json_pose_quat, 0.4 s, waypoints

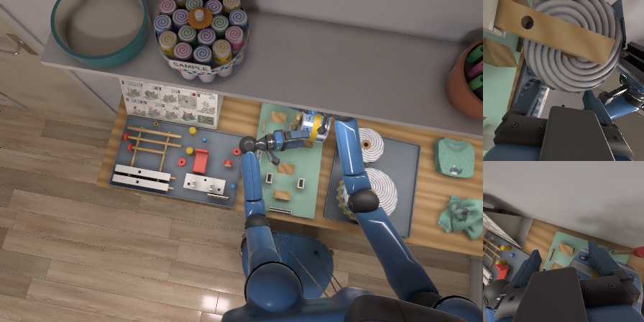R 734 168 216, 40 52 -75, 51 -81 -29, 94. L 600 136 163, 31 -95 -6, 14 -2 99, 82. Base. Camera 210 317 1312, 22 4 -98, 18 -98 0
{"right": {"position": [0.734, 0.168, 0.216], "rotation": [0.221, -0.912, -0.213, -0.273], "gripper": 0.094}, "left": {"position": [0.600, 0.136, 0.163], "rotation": [0.682, 0.710, 0.160, 0.067], "gripper": 0.082}, "base": [0.000, 0.000, 0.000]}

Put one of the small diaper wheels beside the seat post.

{"right": {"position": [0.720, 0.172, 0.210], "rotation": [0.231, -0.917, -0.209, -0.251]}, "left": {"position": [0.604, 0.135, 0.163], "rotation": [0.680, 0.705, 0.182, 0.088], "gripper": 0.081}}
